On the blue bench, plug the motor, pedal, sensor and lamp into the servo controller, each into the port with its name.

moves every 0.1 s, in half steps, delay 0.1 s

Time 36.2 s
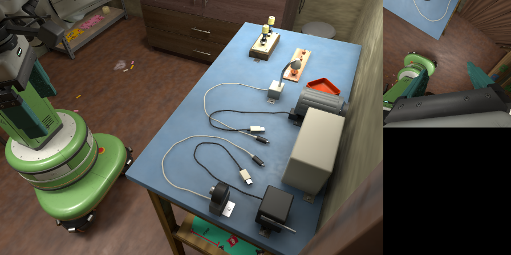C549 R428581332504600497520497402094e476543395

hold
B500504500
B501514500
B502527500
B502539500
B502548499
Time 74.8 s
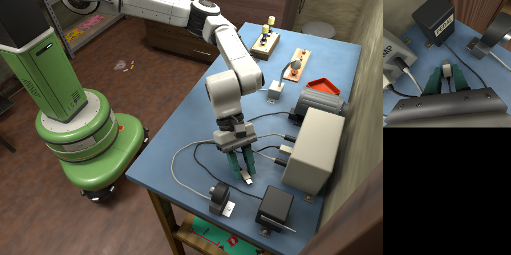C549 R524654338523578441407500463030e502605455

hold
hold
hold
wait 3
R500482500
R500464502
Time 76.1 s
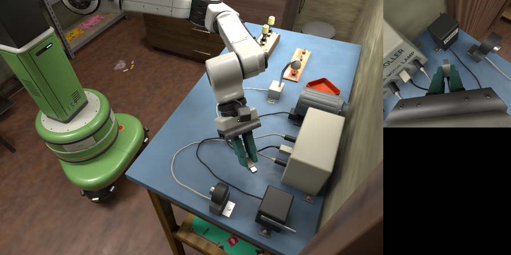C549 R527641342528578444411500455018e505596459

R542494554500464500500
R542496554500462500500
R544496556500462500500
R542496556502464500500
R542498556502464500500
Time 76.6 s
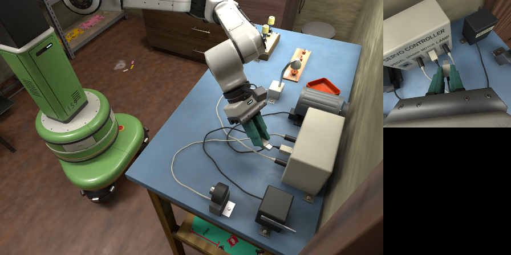C549 R539640357545578456430500428018e504595466

R542498556500464500500
R544498556500468500500
R549504547500480500500
R554512535
R544518518500498500500
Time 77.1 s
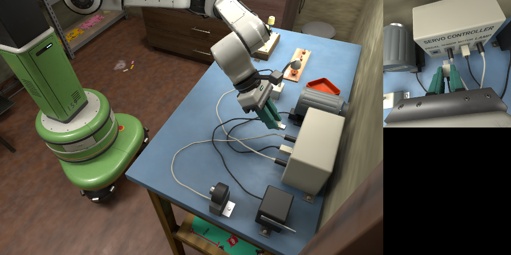C549 R551640370554578469450500413018e504595471

R530516501
R517510492
R510504495
R502502498
hold
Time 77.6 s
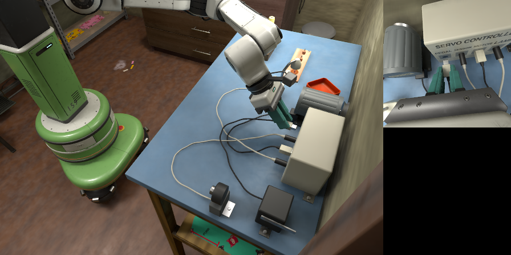C549 R557644371554578469451500413018e504596469

hold
hold
R502498500
R504498498
R508498495
R508498495
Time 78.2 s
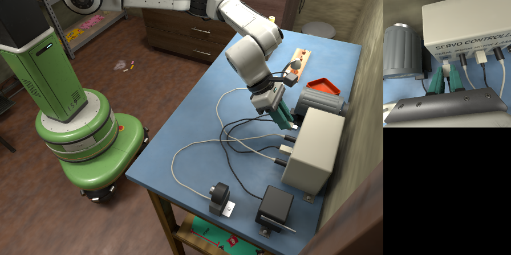C549 R558644370554578469451500413018e504596469

R508500495
R508500495
R509500493
R511498493
R513498493500500498500
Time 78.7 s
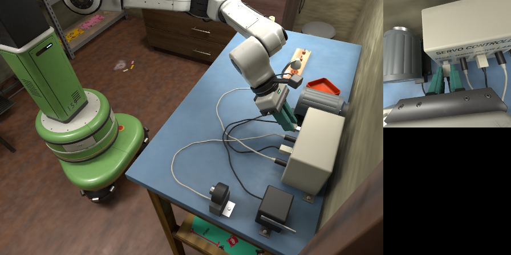C549 R560644369554578469451500413018e504596467

R513498493500500496500
R517496490497500494500
R519496490
R519496490495500494500
R521496490495500492500
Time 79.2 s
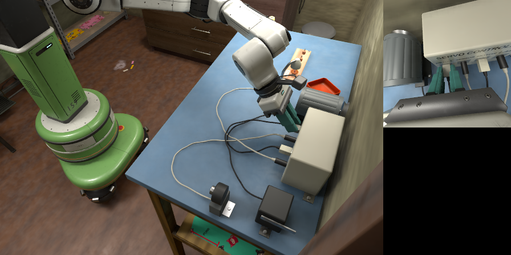C549 R561644368555578469451500413018e504596465

hold
hold
R517496492
R513496493497500494500
hold
R513496493
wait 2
R508496497498500498500
R502498500
R500498500500500500500
R498498500
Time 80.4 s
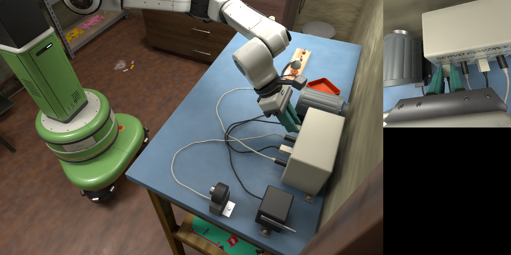C549 R561644368555578469451500413018e504596465

hold
hold
R498498502500500500512
hold
hold
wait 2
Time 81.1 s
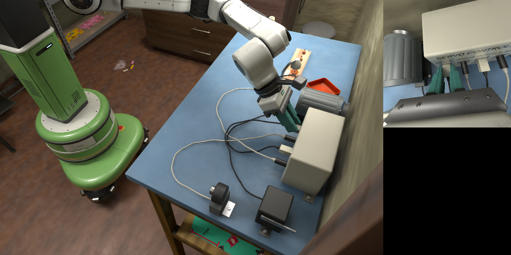C549 R561644368555578469451500413022e504596465

R500498500
R494492503
R483480508
R467462515500500500540e501476528
R450442519e501464534
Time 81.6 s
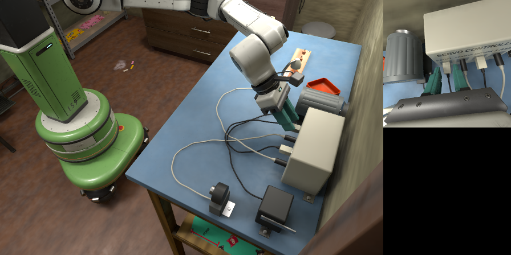C549 R558640370555578469451500413039e504594468

R436432519
R431430513502500502500
R436440506
R452456503
R472474501500500502500
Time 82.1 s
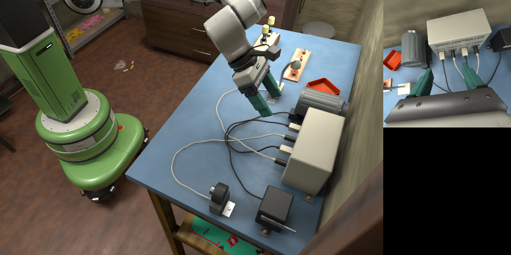C549 R542624373554578470451500413070e505585473

R486486501
R494494501
hold
hold
R500498500
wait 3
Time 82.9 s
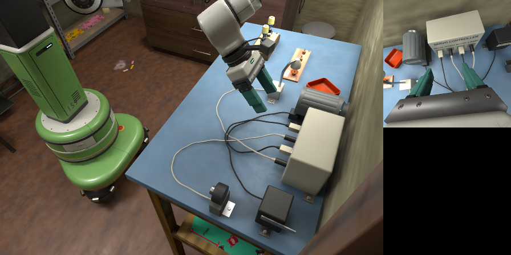C549 R540622373554579470451500413070e505584473

R505508485500500500460
R509518471
R515528454
R518534444
R520538438
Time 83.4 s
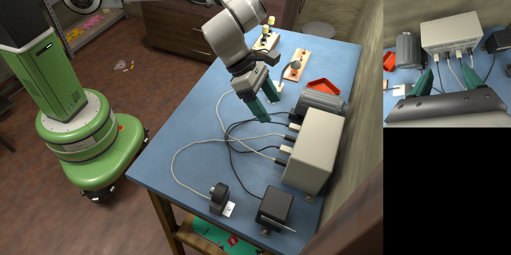C549 R543626366553579470451500413067e505585468

R522538437
R522542443
R523548453
R519546470
R514540482
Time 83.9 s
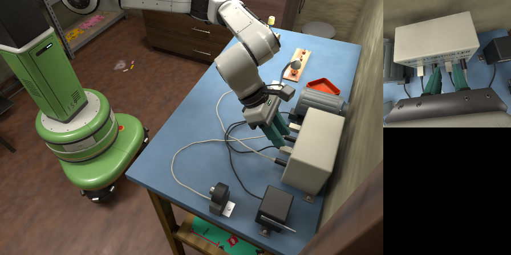C549 R549639351553579470451500413030e505592451

R509530491
R506520495
R504510500
hold
hold
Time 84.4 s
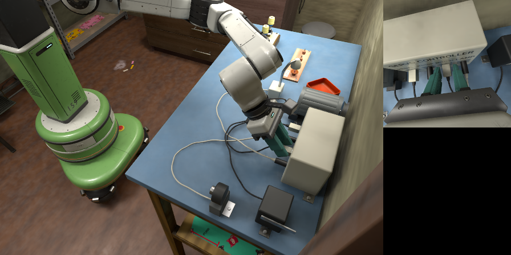C549 R551644350554579470451500413030e505595449

R500498500500500500470
hold
hold
hold
hold
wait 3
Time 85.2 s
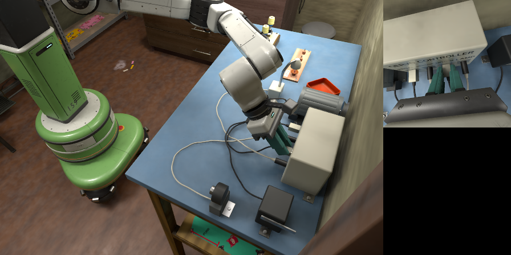C549 R551644350554579470451500413018e505595449

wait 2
R508498495498500496500
R515498492497500494500
R519498490
R521498490495500494500
R521498488
R521498490
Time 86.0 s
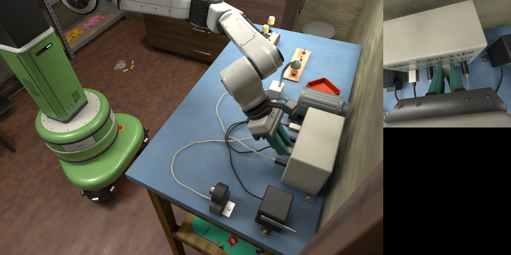C549 R551644350553579470450500413018e504595449

R517498490
R513498493495498494500
R513498493
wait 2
R508498497498500496500
R502498500498500498500
R500498500
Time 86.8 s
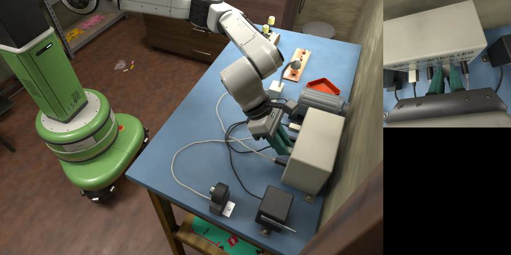C549 R551644350553579470450500413018e505595449

R498498500
R498498500500498500500
hold
hold
R502498500
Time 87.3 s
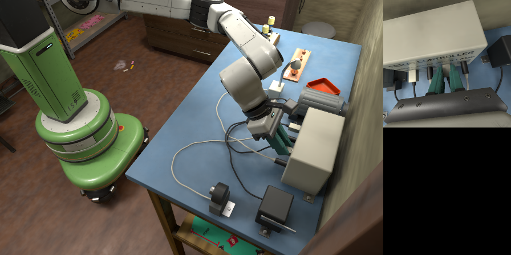C549 R551644350553579470451500413018e505595449

R504498500500500500512
Re502490500
hold
hold
hold
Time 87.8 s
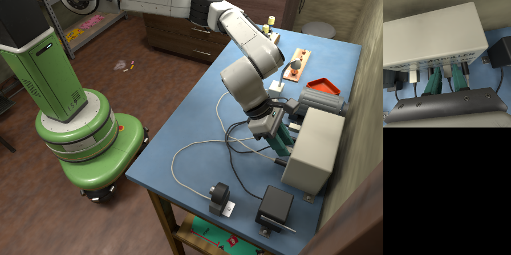C549 R551644350553579470451500413030e505594449

hold
R498498500
R488488505
R475472515500500500540
R460452526
R447436533
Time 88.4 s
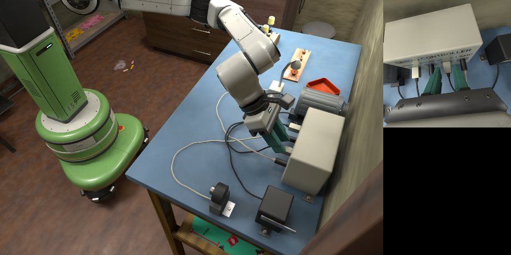C549 R547639353553579470451500413030e505591453

R444428540
R446430540
R459446532
R472462523
R485480512
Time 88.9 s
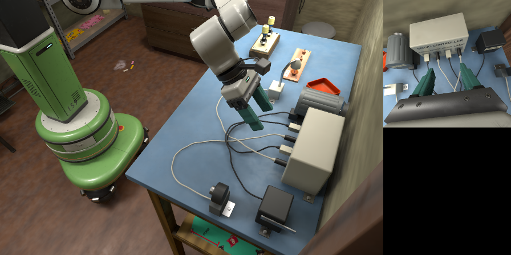C549 R535624361554579470451500413066e506585461

R493488507500500500500
hold
hold
hold
hold
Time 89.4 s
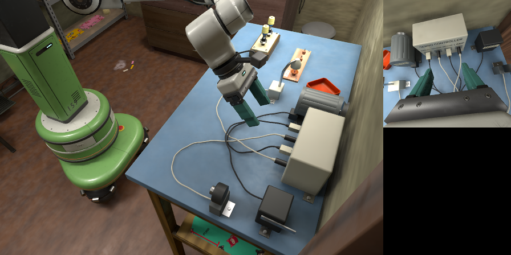C549 R534622362554579470451500413070e506583462

hold
hold
hold
hold
hold
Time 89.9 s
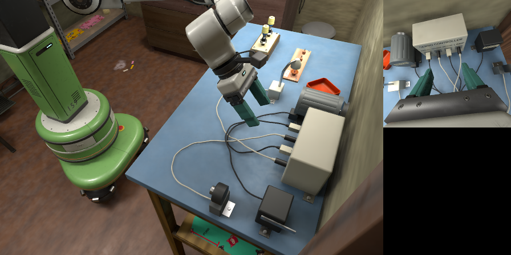C549 R534622362554579470451500413070e506583462

done
